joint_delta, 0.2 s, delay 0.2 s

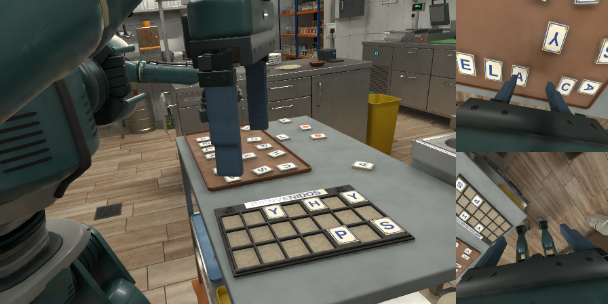R joints 98 21 -67 96 -78 115 -101, 412 -61 302, 0 0 -100, 0 -100 0, 110. L joints 93 129 -102 115 84 -82 18, 153 567 61, 0 -1 -100, 52 -85 0, 59. Torso joints 413. Base. Camera 488 -353 404, -29 89 -36, 96 28 -9

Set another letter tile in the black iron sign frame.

R503499501497502503499500 L494530500380518515357500 T497 B500500500
